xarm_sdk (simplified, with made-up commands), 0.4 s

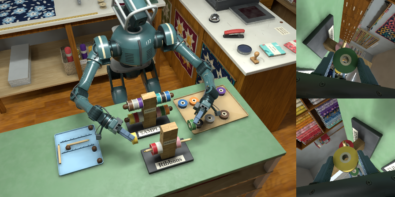R 680 -216 145, 66 64 -38, -50 0 -87, 57. L 690 111 133, 61 -76 -21, 34 1 94, 56. Base. Camera 1418 -374 1219, -65 22 -73, 32 95 -1
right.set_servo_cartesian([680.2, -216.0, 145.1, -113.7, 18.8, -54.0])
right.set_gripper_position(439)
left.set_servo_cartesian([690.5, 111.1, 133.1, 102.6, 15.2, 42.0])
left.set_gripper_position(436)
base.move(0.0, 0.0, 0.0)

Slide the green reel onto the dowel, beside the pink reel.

right.set_servo_cartesian([724.5, -211.2, 122.7, -113.6, 18.4, -54.4])
right.set_gripper_position(375)
left.set_servo_cartesian([731.1, 105.3, 116.1, 103.1, 14.7, 41.7])
left.set_gripper_position(370)
